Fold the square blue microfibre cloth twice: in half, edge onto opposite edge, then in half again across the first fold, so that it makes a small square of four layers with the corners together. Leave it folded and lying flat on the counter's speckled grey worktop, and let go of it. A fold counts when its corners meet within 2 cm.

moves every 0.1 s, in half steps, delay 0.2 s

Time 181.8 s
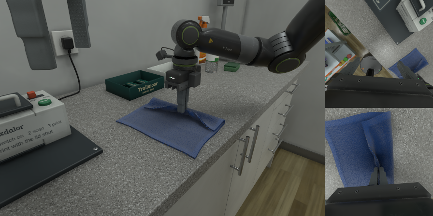C526 R516569385500600500562500578004e587528394 L472512312500600499495501600110e532478273

R465486450
R457490442
R454496435500498500500
R459496442
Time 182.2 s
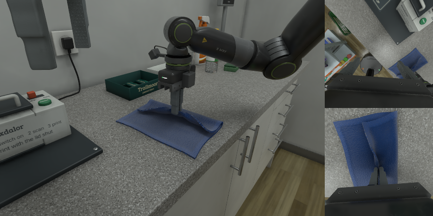C526 R508566376500600500562500578004e577531384 L472513312500600499495501600110e532478273

R468496455
R477498466
R484498474
R491496485
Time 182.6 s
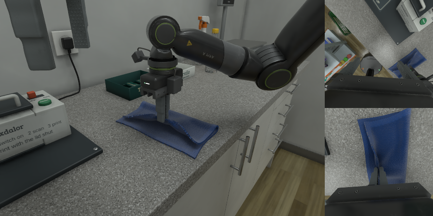C526 R500566365500600500561500579004e569533373 L472513312500600500495500600110e532478273

hold
R502498498
hold
hold
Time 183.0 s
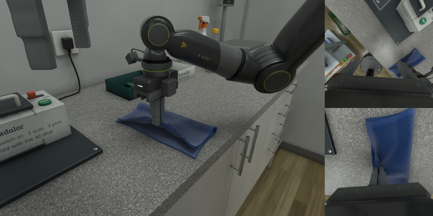C526 R498566362500600500561500579004e567533371 L472512312500600500495501600110e532478273

R498502498
R492508497
R494514497
R498518498
R502516498498500500500
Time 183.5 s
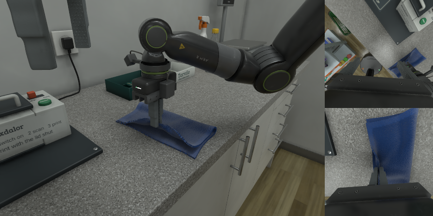C526 R496568362500600500561500579004e567533370 L472513312500600500495500600110e532478273

R504512498
R502506498
hold
hold
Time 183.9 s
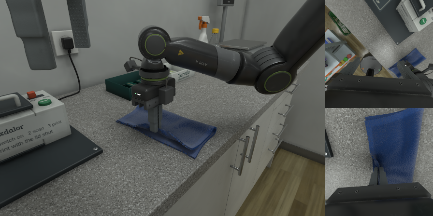C526 R496571362500600499561501579004e567533370 L472512312500600499495501600110e532478273

hold
R502498498500500500528
hold
hold
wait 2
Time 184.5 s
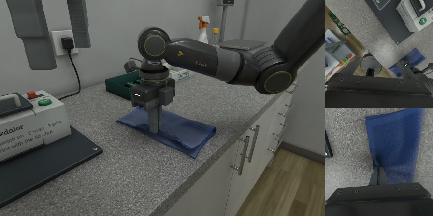C526 R496571362500600499561501579013e567533370 L472512312500600500495501600110e532478273

hold
R502492498
R502482500
R500470502
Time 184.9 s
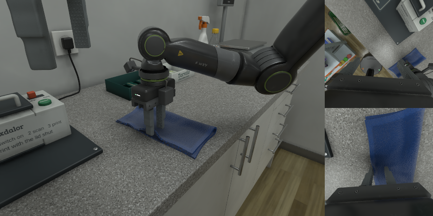C526 R496571362500600499561501579032e567533370 L472512312500600500495501600110e532478273

R498460504
R493458511500510502500
R488462521500526502500
R488472523500544500500
